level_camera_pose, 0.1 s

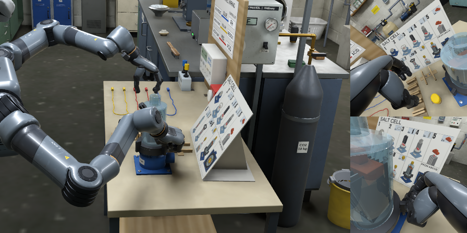R 24 787 1548, -13 89 45, 96 0 29, 0, tips 24 43 81, 23 47 124, 6 44 75, -13 40 66. L -67 643 1741, -1 100 0, -96 -1 -27, 50, tips 17 -13 124, 27 -80 125, 6 -80 124, -13 -40 67. Camera 1744, 2 39 92, 100 -6 0
R506697637487589545596500529000t500500500i500500500m500500500r500500500 L483661685499600500404499473050t500500500i500500500m500500500r500500500

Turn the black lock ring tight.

R497697633492589546599500517000t500500499i500499500 L483661685499600500404500472050i500499500m500499500
